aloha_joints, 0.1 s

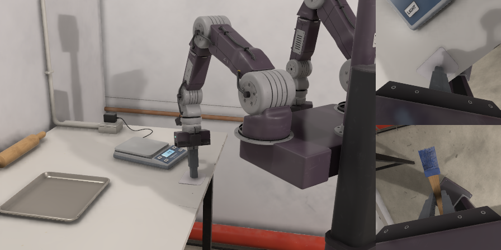R joints 2 34 137 2 9 41, 320 -197 85, 0 0 -100, -70 -71 0, 18. L joints -5 59 97 -5 36 -6, 399 170 16, -20 7 -98, -27 -96 -1, 0. Torso joints 765. Camera -700 900 632, 80 -51 -32, -54 -84 1
[-0.090, 1.038, 1.695, -0.084, 0.620, -0.110, 0.00, 0.042, 0.597, 2.389, 0.030, 0.156, 0.709, 0.16, 0.765]

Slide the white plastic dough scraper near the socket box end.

[-0.137, 1.090, 1.567, -0.042, 0.693, -0.086, 0.00, 0.042, 0.597, 2.386, 0.031, 0.160, 0.708, 0.00, 0.765]
